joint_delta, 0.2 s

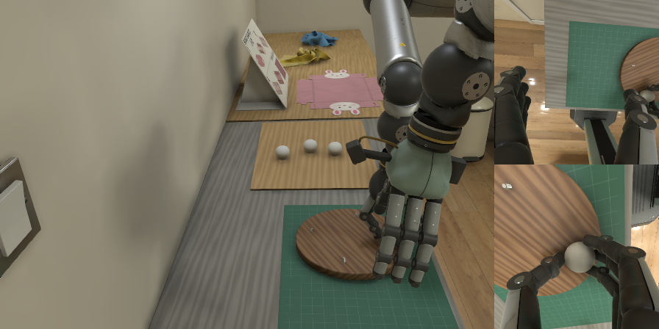R joints 97 8 -113 105 -66 0 15, 430 5 47, 0 1 -100, -99 16 0, 34, tips 0 -22 144, 23 17 145, 0 29 147, -23 16 145. L joints 135 51 -129 129 -67 6 -108, 484 259 225, 25 -1 -97, 0 -100 1, 126, tips 0 76 145, 23 -74 147, 0 -74 147, -23 -74 147. Torso joints 726. Base. Camera 599 802 617, 12 -88 -45, -99 -10 -7

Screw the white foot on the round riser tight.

R476510528500467483773485t500523491i500494498m500477493r500493498 L500501500500500500500500 B500500500
